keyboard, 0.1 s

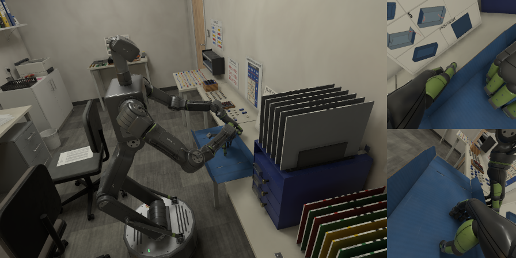R 104 817 1110, 0 100 1, -1 -1 100, 60, tips 16 9 124, 21 84 125, 5 84 125, -12 84 122, -27 87 109. L 166 806 1237, -9 97 -21, -100 -8 5, 0, tips 64 -96 80, 23 -83 105, 4 -84 112, -14 -78 106, -32 -69 90. Base. Camera 834, -5 50 86, 99 10 0

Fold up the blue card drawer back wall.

R> x1 middle -1 0 1 L> a9 s2
